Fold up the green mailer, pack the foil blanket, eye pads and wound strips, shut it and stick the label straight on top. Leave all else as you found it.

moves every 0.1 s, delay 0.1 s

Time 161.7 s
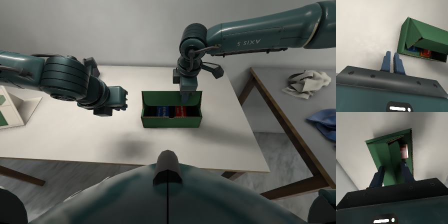C549 R514585342500596528501528404043e584514304 L460582324508587549600491500010e387508279 E500549

R501521494518500500500
R500519495514500500500
R500512497507500500500
hold
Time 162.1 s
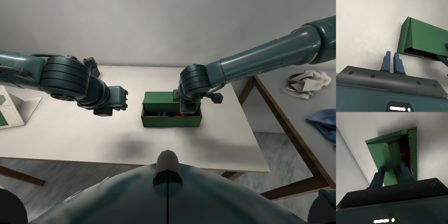C549 R514592339499584554501554416043e584515305 L459582324508587549600491500010e387508279 E500549

hold
R502503495490501499509
R503505489481501499522
R503507488477501500500
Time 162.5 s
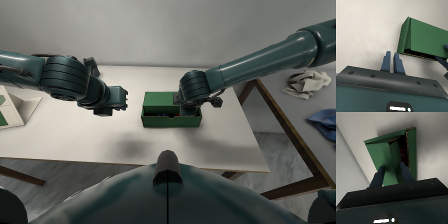C549 R514594338499586552501552414043e584516305 L459582324508587549600491500010e387508279 E500549

R502510489477500500525
R501513491479500500500
R500515493483500499500
R500514497490500499500e495507504
